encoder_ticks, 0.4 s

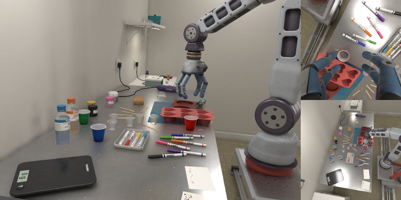R joints 29 -4 127 0 58 -63, 603 -164 181, -1 1 -100, 82 57 0, 63, tips 18 -43 147, 18 36 146, -18 36 146, -18 -36 146. Torso joints 357. Base. Camera 605 890 423, 15 -95 -26, -98 -17 5
2374,2001,3494,2052,2704,1326,63,18,-43,147,18,36,146,-18,36,146,-18,-36,146,357,0,0,2048

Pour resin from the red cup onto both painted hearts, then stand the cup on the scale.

2428,2055,3525,2048,2615,1448,64,18,-40,147,18,40,147,-18,40,147,-18,-40,147,357,0,0,2048
